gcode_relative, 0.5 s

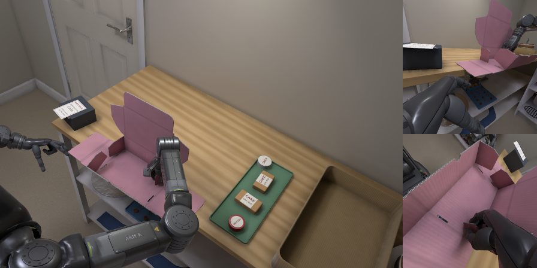R 529 -113 891, 14 -37 -92, 2 93 -37, 13, tips 22 58 115, 22 75 124, 4 97 123, -11 107 121, -27 103 103. L 364 333 820, -1 -74 -67, -95 22 -23, 94, tips 15 8 124, 24 -101 126, 6 -101 125, -10 -40 66, -21 -39 59. Base. Camera -51 -589 1893, 62 36 -70, 58 -81 9

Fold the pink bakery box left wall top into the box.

T1 G91 G1 X0.0 Y0.0 Z0.0 A0.0 B0.0 C0.0 S0.0
T2 G91 G1 X10.3 Y-43.9 Z52.3 A1.8 B-0.2 C1.9 S93.9
